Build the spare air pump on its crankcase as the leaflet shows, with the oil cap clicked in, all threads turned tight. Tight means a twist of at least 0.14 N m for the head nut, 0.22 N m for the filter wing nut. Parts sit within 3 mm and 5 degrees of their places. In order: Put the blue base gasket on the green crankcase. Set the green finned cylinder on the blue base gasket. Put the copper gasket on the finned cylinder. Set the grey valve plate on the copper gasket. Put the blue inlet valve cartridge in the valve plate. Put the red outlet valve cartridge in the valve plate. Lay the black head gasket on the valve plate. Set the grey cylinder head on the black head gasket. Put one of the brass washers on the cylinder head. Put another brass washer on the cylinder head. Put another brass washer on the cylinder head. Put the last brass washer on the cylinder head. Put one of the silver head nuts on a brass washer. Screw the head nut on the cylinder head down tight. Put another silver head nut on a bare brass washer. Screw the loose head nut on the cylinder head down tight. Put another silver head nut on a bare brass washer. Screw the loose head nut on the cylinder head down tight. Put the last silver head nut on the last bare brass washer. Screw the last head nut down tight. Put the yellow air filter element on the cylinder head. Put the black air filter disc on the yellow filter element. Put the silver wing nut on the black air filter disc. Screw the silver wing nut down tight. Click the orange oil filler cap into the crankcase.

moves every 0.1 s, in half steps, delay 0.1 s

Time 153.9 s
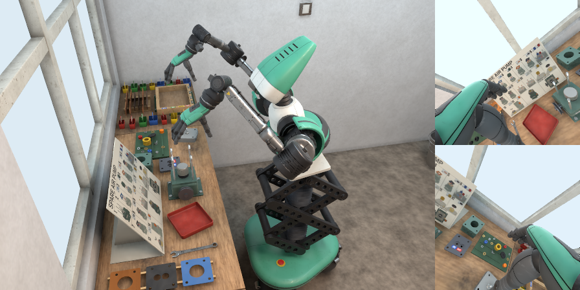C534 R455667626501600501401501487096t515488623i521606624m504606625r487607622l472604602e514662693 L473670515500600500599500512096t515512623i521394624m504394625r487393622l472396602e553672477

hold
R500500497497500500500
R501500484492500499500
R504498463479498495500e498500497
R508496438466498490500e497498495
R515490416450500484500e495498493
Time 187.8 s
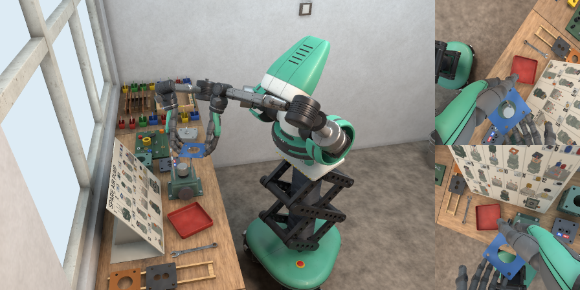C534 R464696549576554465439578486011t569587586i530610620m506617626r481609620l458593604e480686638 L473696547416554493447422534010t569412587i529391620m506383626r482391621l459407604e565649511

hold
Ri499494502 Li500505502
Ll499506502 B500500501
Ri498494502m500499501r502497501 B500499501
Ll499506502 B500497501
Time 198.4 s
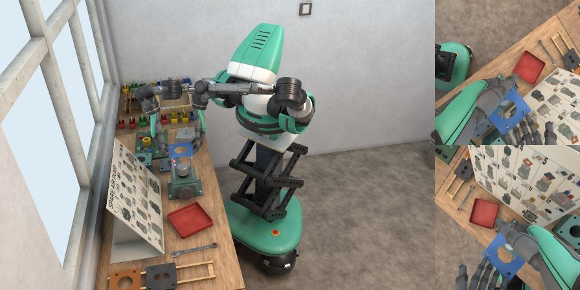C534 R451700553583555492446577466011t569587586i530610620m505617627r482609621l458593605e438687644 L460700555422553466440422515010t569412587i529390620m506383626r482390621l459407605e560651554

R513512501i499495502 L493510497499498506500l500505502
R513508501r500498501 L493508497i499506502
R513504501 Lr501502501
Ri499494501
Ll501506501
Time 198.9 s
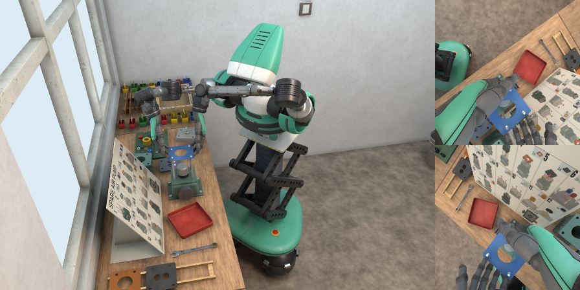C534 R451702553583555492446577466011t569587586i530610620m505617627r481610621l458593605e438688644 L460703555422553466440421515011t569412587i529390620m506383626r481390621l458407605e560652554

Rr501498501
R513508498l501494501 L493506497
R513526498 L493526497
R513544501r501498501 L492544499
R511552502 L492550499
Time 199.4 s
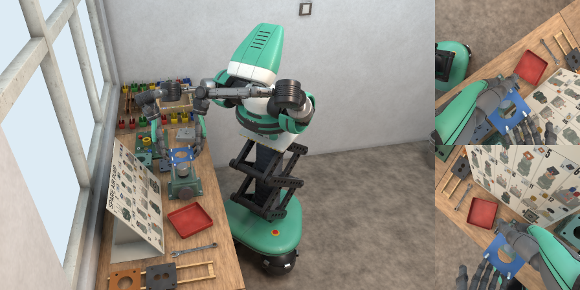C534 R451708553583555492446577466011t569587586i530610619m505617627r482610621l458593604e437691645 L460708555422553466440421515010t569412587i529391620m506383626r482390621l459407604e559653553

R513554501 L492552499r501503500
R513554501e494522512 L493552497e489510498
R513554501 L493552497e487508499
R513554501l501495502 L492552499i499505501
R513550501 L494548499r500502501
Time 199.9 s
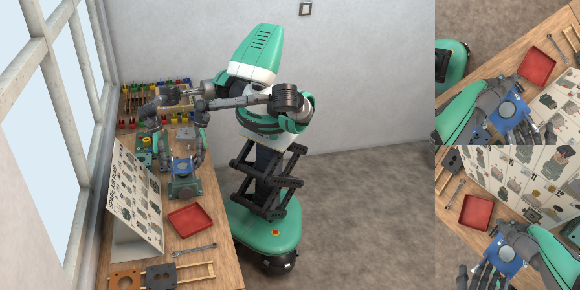C534 R451722553583555492446577466011t569587586i530610619m505617627r482610621l458593604e435697648 L460723555422553466440421515010t569412587i529391620m506383626r482391621l459407604e556656551

R509540499i499494502 L497536500
R503526498 L502522499l501505502
R497514500i498495502 L507512500
R493508500r500499500 L511508502l501503501
R489510498i499498501m499503499r500501499l501499500 L513508501i500502501r500499500
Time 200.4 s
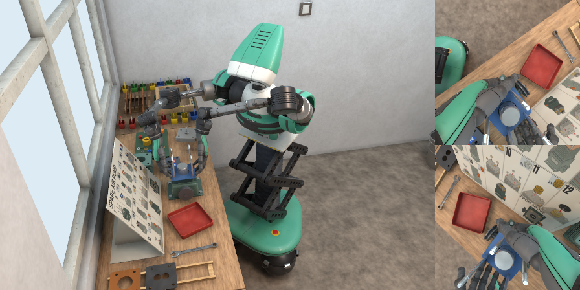C534 R450728553584554492446577466007t569587586i528605621m506613628r482607622l459588606e435700648 L461729555421551466441420515006t569412587i528395621m507388628r482393622l459411606e556658550

R486502498i500502500r499502499l500503499 L516500501i501497499m499495499r500497499l500497499
R486482498i501504499m499508498r499504498l499505499 L516482501i501495499m498492498r500495499l499495499
R488462496i501504498m499509497r499503499l499504499 L510460500m499497499l499496499
R493446497m500501500 L508450501m500501500r500499500
R497454502i501502499 L507456503
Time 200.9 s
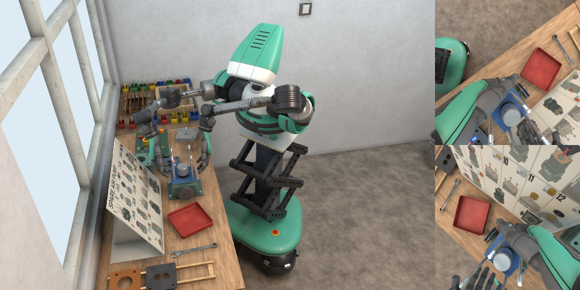C534 R446722552584554493447578466011t569587586i529608620m505619626r481610621l459593605e436697646 L464722555421551465442420515011t569412587i529391620m505382626r482390621l459407605e561655550

R500476503m500498501 L504476502
R500496500 Lr500501500
hold
hold
hold
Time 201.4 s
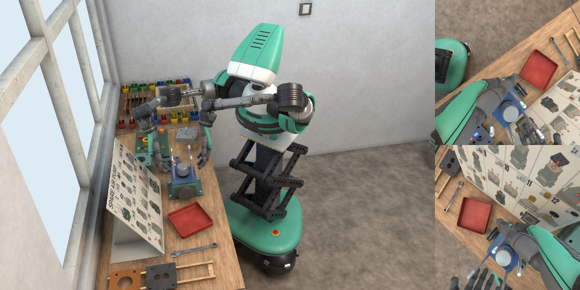C534 R446719552584554493447578466011t569587586i529610619m505617627r481610621l459593605e436696646 L465719555421551465442420515010t569412587i529391620m505384627r482391621l459407605e562654550

hold
R501498502
R501498502
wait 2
L520480494
L542462483500500497500
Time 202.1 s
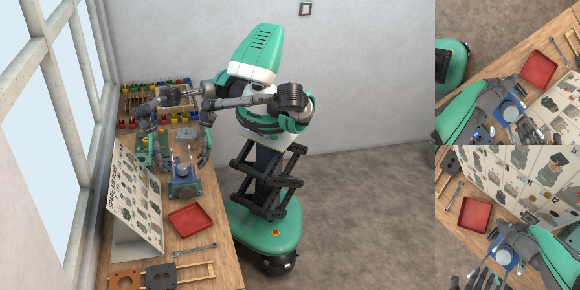C534 R446719553584554493447578466011t569587586i529610619m505617627r481610621l459593605e436696646 L466718555421551465442420515010t569412587i529391620m505384627r482391621l459407605e563654550

L573466471e577490485
L595482465502502496500e598502476
L605494461502502496500e606530460
L606496460501502494500e609544461
L605500459e607560465
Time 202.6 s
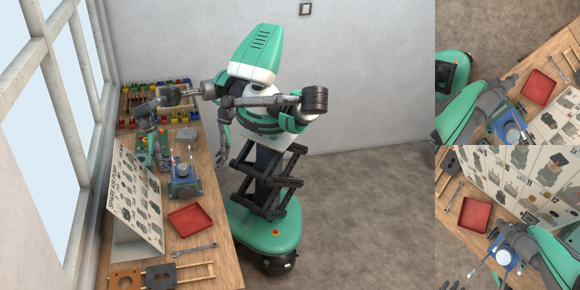C534 R446719553584554493447578466011t569587586i529610619m505617627r481610621l459593605e436696646 L490713546422554467439422515010t569412587i529391620m505384627r482391621l459407605e589658542

R500500500 L600498462501500494500
L583498469
L560498478500500497500
L531498488e529526497
L509500496
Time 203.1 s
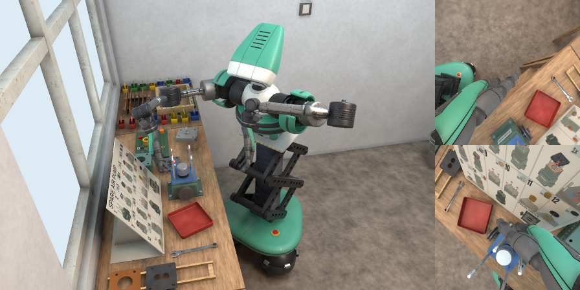C534 R446719552584554493447578466011t569587586i529610619m505617627r481610621l459593605e436696646 L509712539423556468438423515010t569412587i529390620m505384627r482391621l459407605e608668539

hold
L500500500499500498500
L500500500
hold
Rt504491507i499499501m500499500r500498501
Rt503462525i497498503m500496500r502477502l502493501
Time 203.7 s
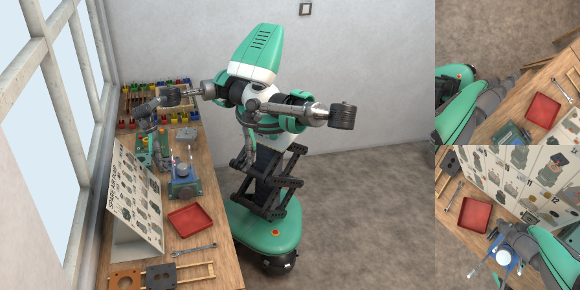C534 R446719552584554493447578466011t569587586i529610619m505617627r481610621l459593605e436696646 L509713538424556468437424516010t569412587i529390620m505384627r482391621l459407605e608670539

Rt481430537i495496504m501493499r506445488l510469498
Rt448416530i495494505m501492499r508435458l518449476
Rt450437514i497497502m501494498r506456448l517456461
Rt467463500l513480459
Ri500501500r501498484l506497480
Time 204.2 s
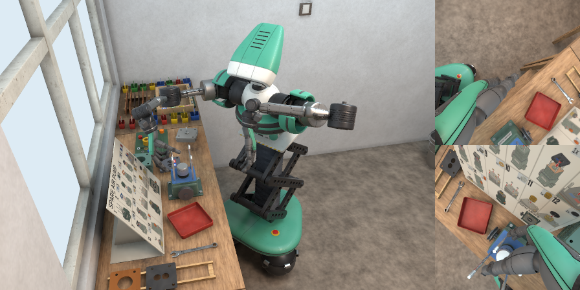C534 R446719552584554493447578466094t526497626i524605624m506607626r490540578l477539576e436696646 L509713538424556468437424516010t569412587i529390620m505384627r482391621l459407605e608670539

Rt492494498r500499495l500500491
R500496503501500502500t493506501i500493501m500497500r500501495l500500497
R494476516502502510500t495513501i500488501m500491500
R488458535502506520500t498516501i500488501m500487500r500501498
R482462551503508529500t500512500i500488500m500487500e485466549
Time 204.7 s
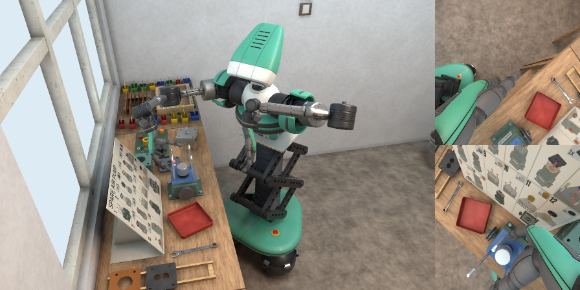C534 R445716555581558492443575468086t515497625i524596625m506601625r490540566l478539560e435693649 L509713538424556468437424516010t569412587i529390620m505384627r482391621l459407605e608670539

R479478561504508534500t500511500i500488500m500487500e485468559
R479494564505510535500t500512500i500489500m500488500
R479504564505510538500t500507500i500490500m500488500
R480510565505508538500t500504500i500495500m500495500
R480508565506508537500t500503500i500496500m500495500
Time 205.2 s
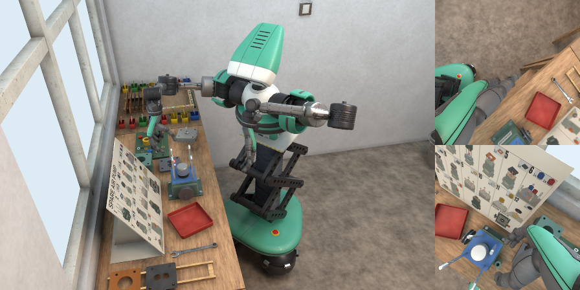C534 R440714569560579489421557475053t515513625i524581626m506582625r490540566l478539560e432688662 L509713538424556468437424516010t569412587i529390620m505384627r482391621l459407605e608670539

R479508564506510537500m500498500
R479510561506510537500t501517497i499491498m500491498r500500498l501501498
R482510554506508533500t500502500i500498500m500499500r500500499l501500500
R486508544504506524500t500498500i500502500r500500501
R493504525502504513500r500500501
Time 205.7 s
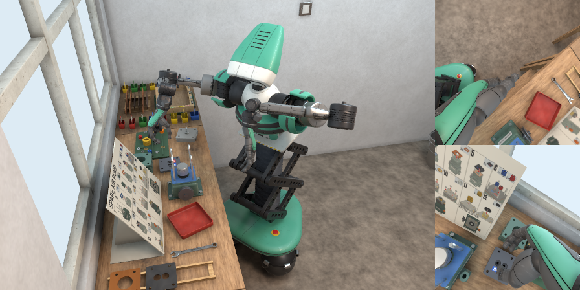C534 R433717587528595489405526485037t516522624i523574625m506575624r490540565l479539559e431688678 L509713538424556468437424516010t569412587i529390620m505384627r482391621l459407605e608670539

hold
hold
hold
hold
B499500500
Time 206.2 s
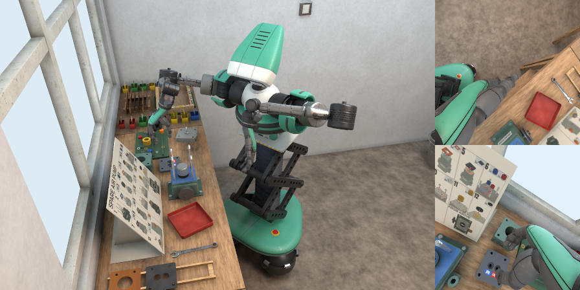C534 R432718589524596489403523487045t515517624i523577625m506577625r490540566l479539560e431688679 L509713538424556468437424516010t569412587i529390620m505384627r482391621l459407605e608670539

B494505500
B485513500
B475521499
B467527500
B464530500
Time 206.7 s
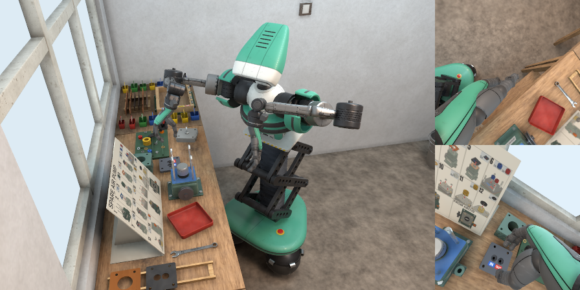C534 R444718591525596490404523487046t515517624i523577625m506577625r490540566l479539560e443688681 L521713540424557468437424516010t569412587i529390620m505384627r482391621l459407605e621670541

B465529500
B470524499
B479518499
B490509500
hold
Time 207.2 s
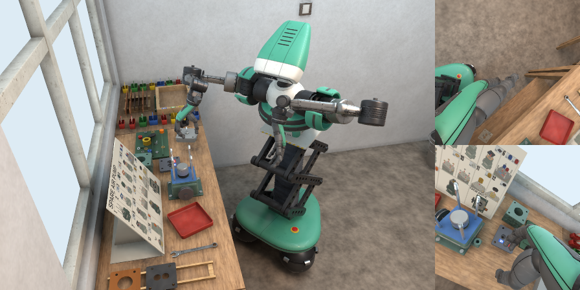C534 R462717594524597489403522487046t515517624i523577625m506577625r490540566l479539560e460688684 L539712543424556468437424516010t569412587i529390620m505384627r482391621l459407605e637670543

hold
hold
hold
hold
L503498500
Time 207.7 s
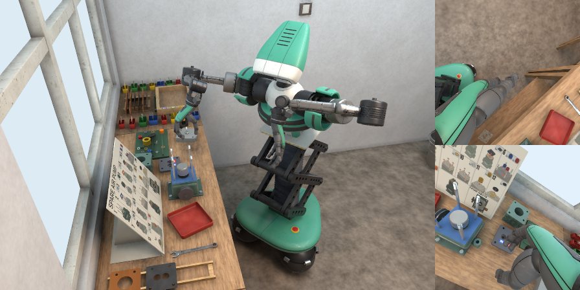C534 R461717594524596489403523487046t515517624i523577625m506577625r490540566l479539560e461688684 L538713543424556468437424516010t569412587i529390620m505384627r482391621l459407605e638670543

hold
hold
hold
R477510499501502512500
R452522497503506522500
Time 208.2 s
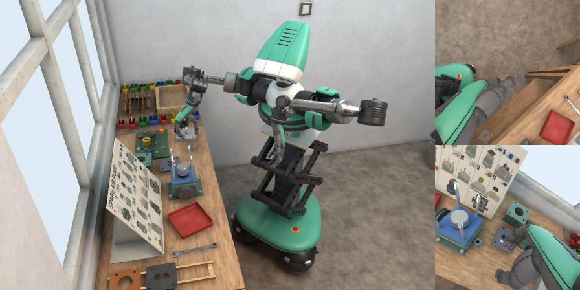C534 R459718593521597490403520487046t515517624i523577625m506577625r490540566l479539560e461688684 L538713543424556468437424516010t569412587i529390620m505384627r482391621l459407605e638670543

R433534495504508531500
R426538495504510537500
R423540495505510538500
R422540493505510538500
R421542494505510538500
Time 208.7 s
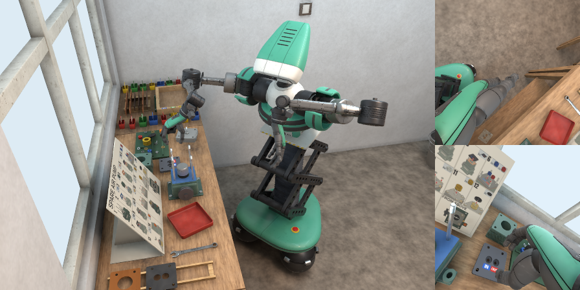C534 R438729592489599494401489496046t515517624i523577625m506577625r490540566l479539560e460692681 L538713543424556468437424516010t569412587i529390620m505384627r482391621l459407605e638670543

R421540494504508541500e499510484
R419542493504508541500
R424540492505510538500
R435536494503508532500
R451526495501506526500
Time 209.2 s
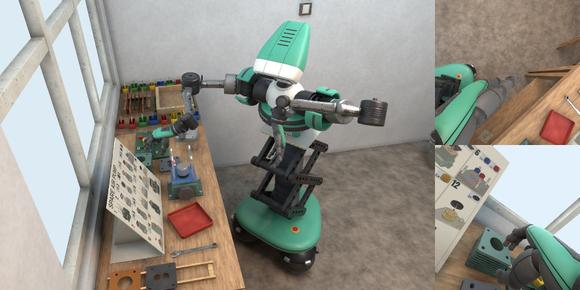C534 R417739591457590501410457502046t515517624i523577625m506577625r490540566l479539560e460696675 L538713543424556468437424516010t569412587i529390620m505384627r482391621l459407605e638670543

R472514498
hold
hold
R501498502501500502500
hold
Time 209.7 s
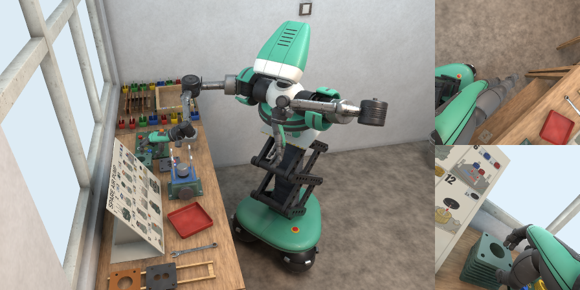C534 R413741591451587502413451503046t515517624i523577625m506577625r490540566l479539560e460697674 L538713543424556468437424516010t569412587i529390620m505384627r482391621l459407605e638670543

R500502500
R498520497
R495540496
R495546496e501512494
R499542498e501508494
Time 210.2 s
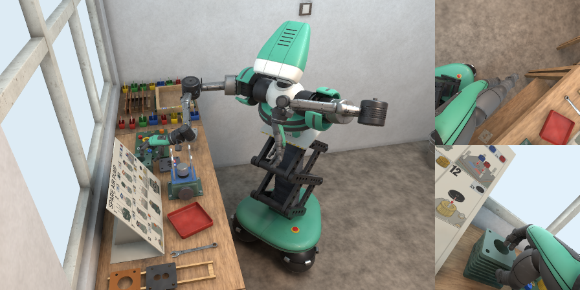C534 R412746591451587502413451503046t515517624i523577625m506577625r490540566l479539560e460699673 L538713543424556468437424516010t569412587i529390620m505384627r482391621l459407605e638670543

R500532500
R500526500
R500512500
hold
R501500502
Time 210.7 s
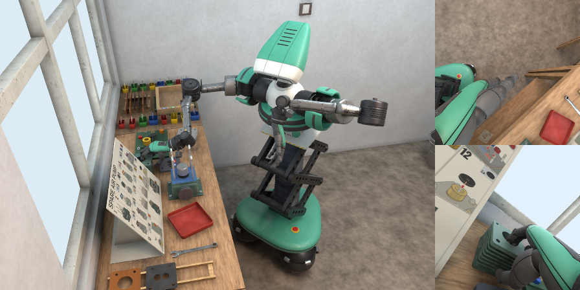C534 R412753590451587502413451503046t515517624i523577625m506577625r490540566l479539560e460701671 L538713543424556468437424516010t569412587i529390620m505384627r482391621l459407605e638670543

hold
R500500500500498500500
hold
Rt500505500i500495500m500495500
hold
Rt500505500m500495500
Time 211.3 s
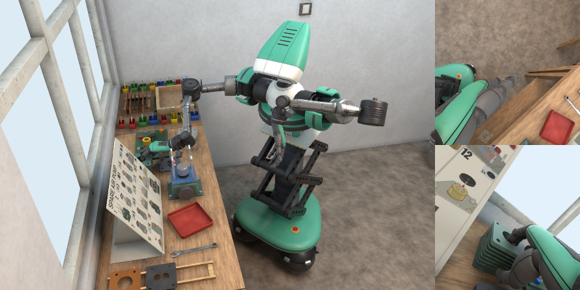C534 R412753590451587502413451503039t515520624i523574625m506574625r490540566l479539560e460701671 L538713543424556468437424516010t569412587i529390620m505384627r482391621l459407605e638670543

Rt500504500i500496500m500495500
Rt500503500i500496500m500495500
Rt500503500i500496500m500500501
Rt500504500i500496500m500501500
Ri500496500
Rt499504500i500501500
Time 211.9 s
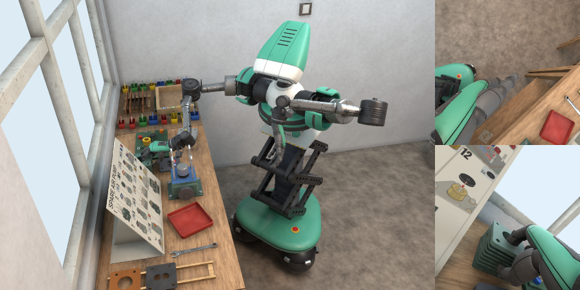C534 R412753590451587502413451503029t515526624i524569625m506572625r490540566l479539560e460701671 L538713543424556468437424516010t569412587i529390620m505384627r482391621l459407605e638670543

Rt500507498i500496499m500495498l500500499
Rt502526491i498486496m499486495r500500497l500500498
Rt505540481i497477492m499478491l500500497
Rt506543477i497475491m499476490r500500497l501500497
Rt507543477r500500497
Rr500500497l501501497
Rm498476489r500500497
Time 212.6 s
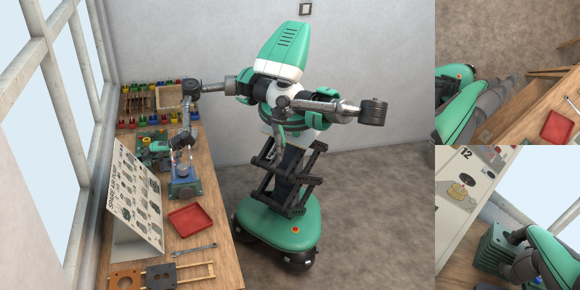C534 R412753590452588502412452503023t515530623i524567625m507569625r490540562l479539556e460701672 L538713543424556468437424516010t569412587i529390620m505384627r482391621l459407605e638670543

Ri496475490r500500497l500500498
R500498500500500503500r500501497l500500498
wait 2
R501492502r499501498l500501499
R503480500500500507500
R503466500500500510500
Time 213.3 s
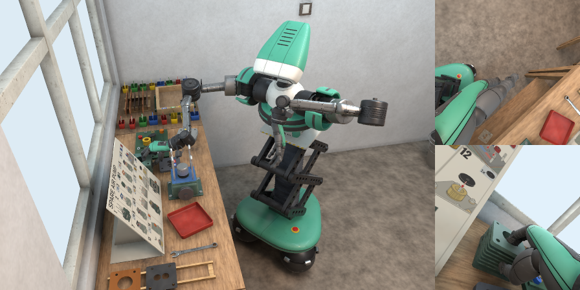C534 R412753590453588502412452502023t515530624i524566625m507569625r490541557l479540552e460701672 L538713543424556468437424516010t569412587i529390620m505384627r482391621l459407605e638670543

R503454500498500511500m498477489r500502499l500501499
R504444499498502514500t506544476i497478491
R506444498498502514500
R510444498498500511500
hold
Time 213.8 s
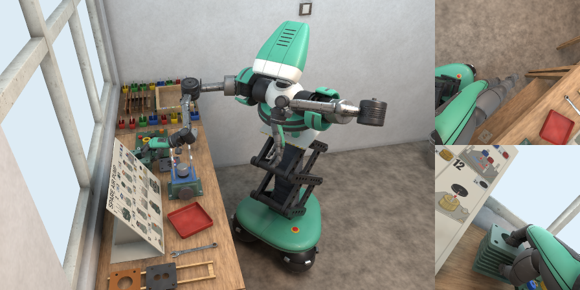C534 R411746590448585502415448503023t513528624i524565625m505567626r490543556l478542551e460699673 L538713543424556468437424516010t569412587i529390620m505384627r482391621l459407605e638670543

hold
hold
hold
R507482503499500508500
R508478501500498510500
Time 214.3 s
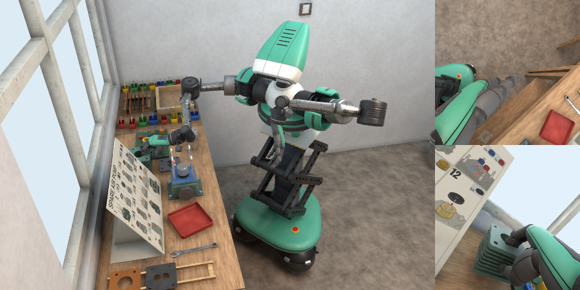C534 R412744590448585502415448503023t512528624i524565625m505567626r490543556l478542551e460699673 L538713543424557468437424516010t569412587i529390620m505384627r482391621l459407605e638670543

R513456501501496509500e501484504
R518426497500492507500e501472512
R524396496499488506500e500466522
R527378496498484504500e502460528
R527372496500484503500e504458524
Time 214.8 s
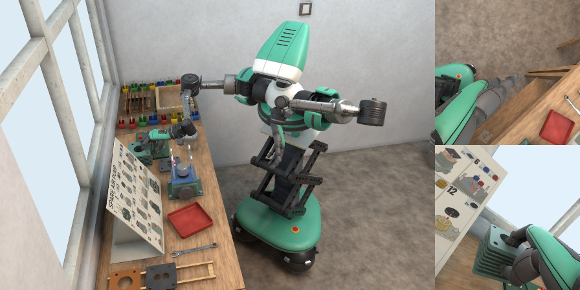C534 R414734589447585499415447498024t511528624i524565625m505567626r490543556l478542551e460694676 L538713543424557468437424516010t569412587i529390620m505384627r482391621l459407605e638670543

R525368495499482506500e506458523
R527374493499480506500e505468518
R528382491498476504500e505472521
R531406488498470504500e507476524
R535430488498464504500
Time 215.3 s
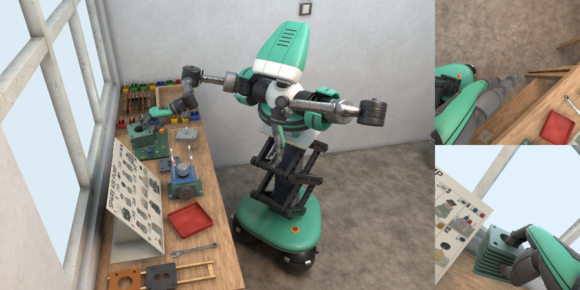C534 R420703586451586489416450480023t511528624i524565625m505567626r490543556l478542551e462684683 L538713543424557468437424516010t569412587i529390620m505384627r482391621l459407605e638670543

R537456487498462504500
R536472485496462505500
R536480485495462506500
R537482487495462506500
R539482485495462506500
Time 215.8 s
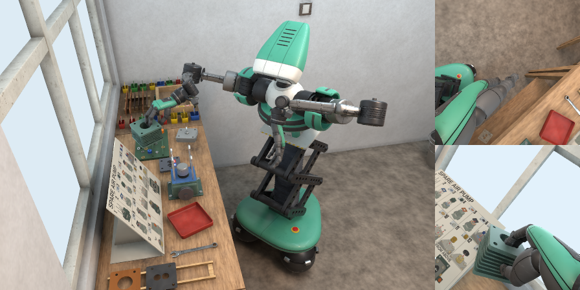C534 R427698581457587474426450455023t511528623i524565625m505567626r490543556l478542551e462686689 L538713543424557468437424516010t569412587i529390620m505384627r482391621l459407605e638670543

R539482485495460506500
R539480485495460506500
R537480487495462506500
R537482487493462505500e502504520
R537482487493462505500e501502516
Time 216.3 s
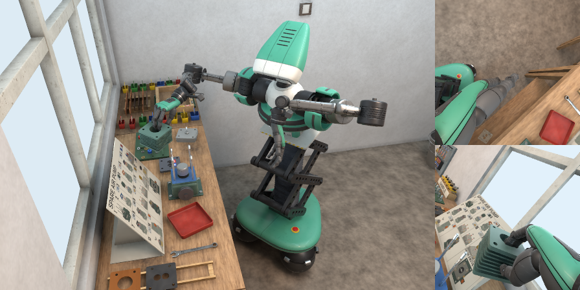C534 R437698575469586459449449431023t511528623i524565625m505567626r490543556l478542551e463689696 L538713543424557468437424516010t569412587i529390620m505384627r482391621l459407605e638670543

R537480487493462505500e501504512
R537482484495460503500e498502504
R537484484494460502500e499502498
R536482485492462503500e499502498
R536480485492462503500e498504497
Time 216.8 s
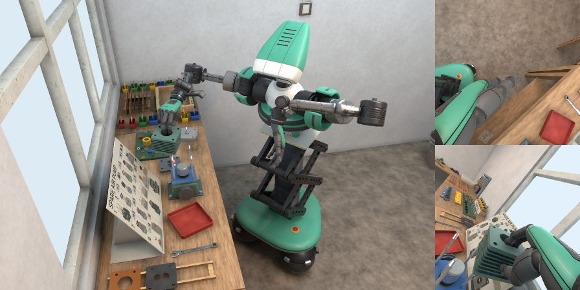C534 R445699570484586452474449418023t510528623i524565625m505568626r490543556l478542551e463689696 L538713543424557468437424516010t569412587i529390620m505384627r482391621l459407605e638670543

R534478486491462501500e496506488
R531478488491466501500e496508488
R526480492491474501500e496510488
R516480499491486501500e497510492
R509482503e500506503
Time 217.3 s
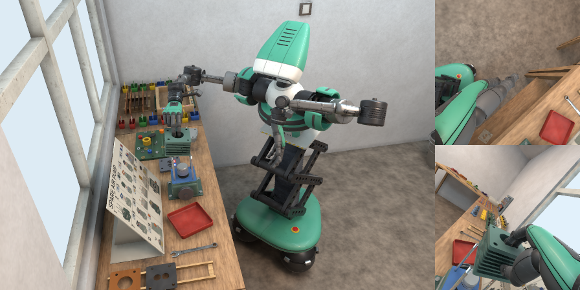C534 R453698565500585448501448415023t510528623i524565625m505568626r490543556l478542551e461691691 L538713543424556468437424516010t569412587i529390620m505384627r482391621l459407605e638670543

Re501500504
R503478505490500500500
hold
R505482507492500499500
hold
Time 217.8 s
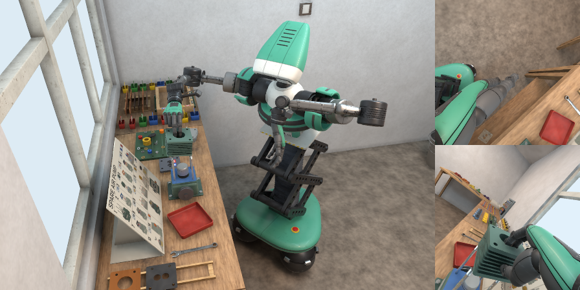C534 R453698565500585447502447415023t510528623i524565625m505568626r490543556l478542551e461691692 L538713543424556468437424516010t569412587i529390620m505384627r482391621l459407605e638670543

R506482505493500497500
R507480503493504490500
R507480503493506483500
R507480503495506482500
R505482504494506485500
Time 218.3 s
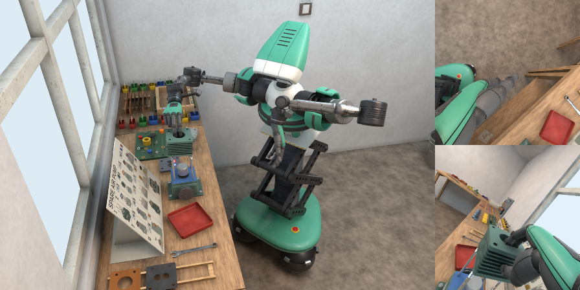C534 R453698564506584447495447415023t510528623i524565625m505568626r490543556l478542551e461691691 L538713543424557468437424516010t569412587i529390620m505384627r482391621l459407605e638670543

R505482504493504490500
hold
hold
hold
hold
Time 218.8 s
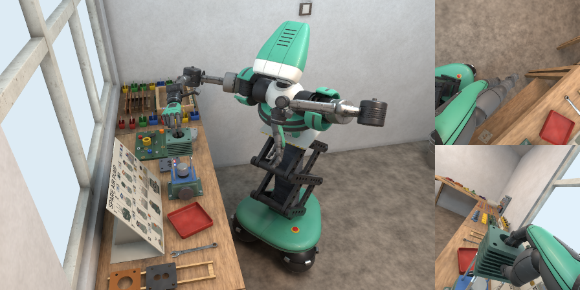C534 R454698564510584447490448415023t510528623i524565625m505568626r490543556l478542551e461691691 L538713543424557468437424516010t569412587i529390620m505384627r482391621l459407605e638670543

R506478505
R507476507
R507476507
hold
R505480507
Re501492502
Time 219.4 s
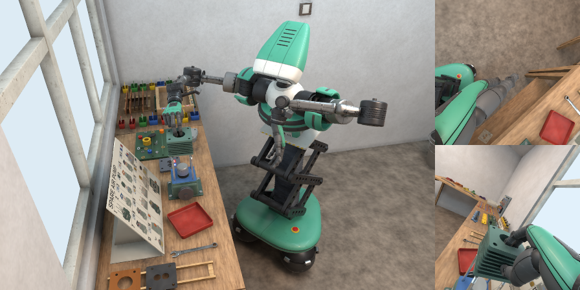C534 R454697564510584447490448415023t510528623i524565625m505568626r490543556l478542551e461691691 L538713543424556468437424516010t569412587i529390620m505384627r482391621l459407605e638670543

hold
R503484505
R501490504493496497500
R501494504493494497500
R502494506494496499500
